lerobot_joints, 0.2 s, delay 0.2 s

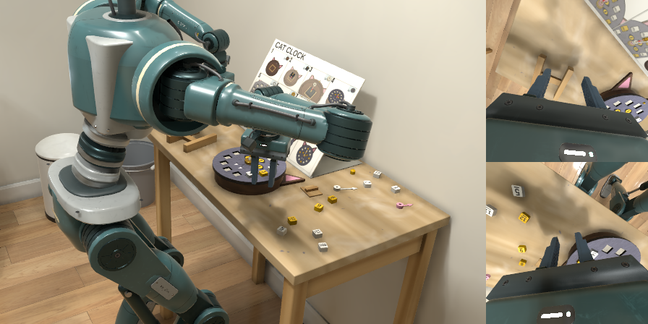R joints 84 55 -102 139 -105 81 44, 286 -177 856, 0 0 -100, -66 75 0, 31. L joints 103 55 -116 124 -92 73 -88, 367 214 878, -1 0 -100, 42 -91 0, 60. Torso joints 364. Base. Camera -382 -1105 1519, 48 74 -47, 85 -53 4
{"right_j1.pos": 84.0, "right_j2.pos": 54.8, "right_j3.pos": -102.5, "right_j4.pos": 138.7, "right_j5.pos": -105.5, "right_j6.pos": 81.0, "right_j7.pos": 44.0, "right_grip.pos": 28, "left_j1.pos": 103.0, "left_j2.pos": 54.8, "left_j3.pos": -116.0, "left_j4.pos": 123.7, "left_j5.pos": -91.7, "left_j6.pos": 73.2, "left_j7.pos": -87.8, "left_grip.pos": 54, "t1.pos": 364.2, "forward.pos": 0.0, "left.pos": 0.0, "turn_left.pos": 0.0}

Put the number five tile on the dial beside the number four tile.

{"right_j1.pos": 84.1, "right_j2.pos": 68.4, "right_j3.pos": -106.9, "right_j4.pos": 141.1, "right_j5.pos": -109.4, "right_j6.pos": 77.8, "right_j7.pos": -3.7, "right_grip.pos": 28, "left_j1.pos": 103.0, "left_j2.pos": 54.8, "left_j3.pos": -116.0, "left_j4.pos": 123.7, "left_j5.pos": -91.8, "left_j6.pos": 73.2, "left_j7.pos": -87.8, "left_grip.pos": 54, "t1.pos": 364.2, "forward.pos": 0.0, "left.pos": 0.0, "turn_left.pos": 0.0}
